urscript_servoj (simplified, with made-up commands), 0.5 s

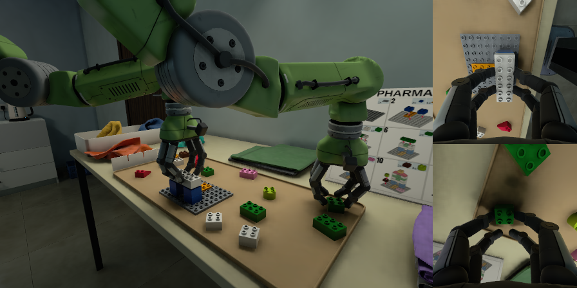R joints 13 28 6 58 152 105 13, 609 -295 789, 12 7 -99, -51 86 0, 30, tips 18 -23 147, 18 23 147, -18 15 147, -18 -12 147. L joints -37 -23 60 65 44 -126 83, 378 -24 833, 0 0 -100, -100 -4 0, 24, tips 19 19 145, 18 -21 146, -18 -20 146, -18 20 145. Torso joints 742. Base. Camera 118 -455 1031, 63 74 -24, 75 -66 -3
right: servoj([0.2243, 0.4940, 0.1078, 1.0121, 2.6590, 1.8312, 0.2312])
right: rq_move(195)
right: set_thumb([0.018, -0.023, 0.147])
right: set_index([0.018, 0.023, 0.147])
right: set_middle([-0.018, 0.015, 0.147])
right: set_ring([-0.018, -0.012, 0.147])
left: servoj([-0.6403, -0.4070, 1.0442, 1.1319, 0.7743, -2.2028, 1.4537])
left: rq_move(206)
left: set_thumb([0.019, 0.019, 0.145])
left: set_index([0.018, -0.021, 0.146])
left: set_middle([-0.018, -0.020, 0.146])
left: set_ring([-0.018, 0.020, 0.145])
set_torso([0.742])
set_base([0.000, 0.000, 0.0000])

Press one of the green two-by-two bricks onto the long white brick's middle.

right: servoj([0.2241, 0.5035, 0.1029, 1.0011, 2.6619, 1.8247, 0.2340])
right: rq_move(199)
right: set_thumb([0.018, -0.022, 0.147])
right: set_index([0.018, 0.022, 0.146])
right: set_middle([-0.018, 0.005, 0.147])
right: set_ring([-0.018, -0.004, 0.147])
left: servoj([-0.6367, -0.3823, 0.9992, 1.1146, 0.7481, -2.1499, 1.4186])
left: rq_move(235)
left: set_thumb([0.018, -0.013, 0.128])
left: set_index([0.019, 0.025, 0.117])
left: set_middle([-0.017, 0.026, 0.117])
left: set_ring([-0.017, -0.024, 0.118])
set_base([0.000, 0.000, 0.0003])
